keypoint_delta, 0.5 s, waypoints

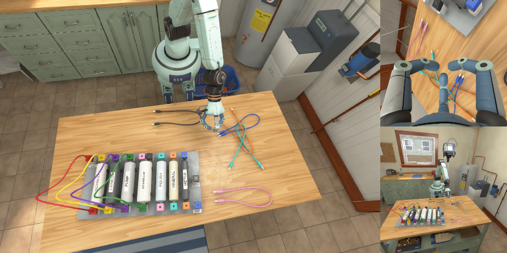R 148 775 362, 7 78 -62, -9 63 77, 20, tips 0 -18 132, 16 9 132, -16 9 133. Base. Camera 937, 4 90 44, 100 -4 0

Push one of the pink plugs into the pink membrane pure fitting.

R501500500498502504499496497t500499500i500500500m500501500 B500523500
